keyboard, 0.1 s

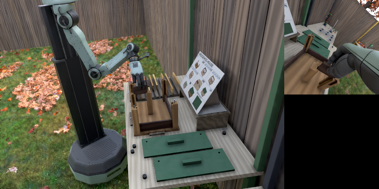R -68 660 1299, 5 99 -12, 6 -12 -99, 6, tips 19 43 148, 31 67 150, 8 69 149, -13 52 68. Base. Camera 897, -5 49 87, 100 9 0

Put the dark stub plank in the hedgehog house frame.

> d1 f5 j1 x6
